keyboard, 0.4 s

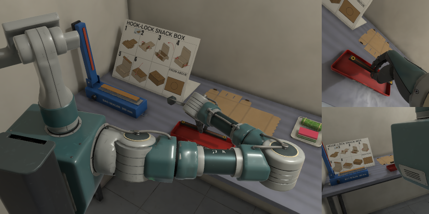R 151 785 851, 3 100 4, 49 -5 87, 9, tips 14 33 124, 24 57 125, 6 57 125, -10 42 56, -22 42 51. Camera 860, -1 63 78, 100 1 0

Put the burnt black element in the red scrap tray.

> d1 f5 s1 x9
